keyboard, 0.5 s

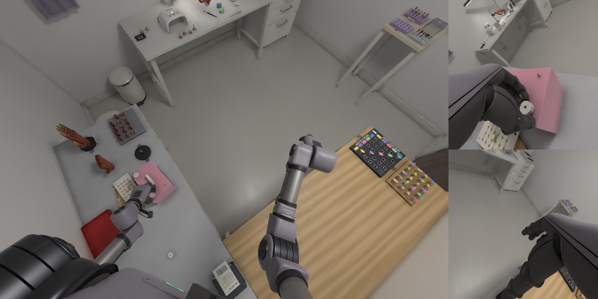R 336 737 279, 0 100 0, 38 0 93, 96, tips 15 -12 123, 26 105 124, 5 106 125, -16 106 122, -40 102 103. L -364 918 112, -1 100 0, -3 0 -100, 32, tips 15 -23 125, 23 -70 126, 5 -70 125, -11 -40 66, -27 -38 59. Base. Camera 1052, 0 93 36, 100 0 0

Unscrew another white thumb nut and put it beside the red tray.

L> e28
